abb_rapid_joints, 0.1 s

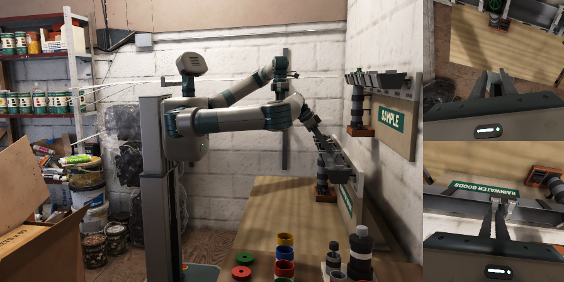R joints 96 21 -87 105 62 -89 83, 697 -34 317, 57 0 -82, 1 100 1, 11. L joints 121 44 -90 114 -61 100 95, 480 209 446, 0 0 -100, 38 -92 0, 36. Torso joints 686. Base. Camera 516 -1573 640, -22 96 -18, 98 22 -3
T_ROB_R: MoveAbsJ [95.8,21.3,-86.8,104.7,61.8,-89.4,83.4], vmax, fine, tool0;
T_ROB_R: g_MoveTo 10.5;
T_ROB_L: MoveAbsJ [121.0,44.1,-90.0,114.3,-60.6,99.9,95.3], vmax, fine, tool0;
T_ROB_L: g_MoveTo 35.6;
Set_torso [685.7];
Set_base [0.0,0.0,0.0];

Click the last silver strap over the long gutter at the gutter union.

T_ROB_R: MoveAbsJ [95.7,21.0,-86.8,103.8,63.1,-89.7,82.8], vmax, fine, tool0;
T_ROB_R: g_MoveTo 0.0;
T_ROB_L: MoveAbsJ [121.1,44.0,-90.0,114.0,-60.5,100.1,95.2], vmax, fine, tool0;
Set_torso [684.5];
Set_base [-0.1,0.0,0.0];
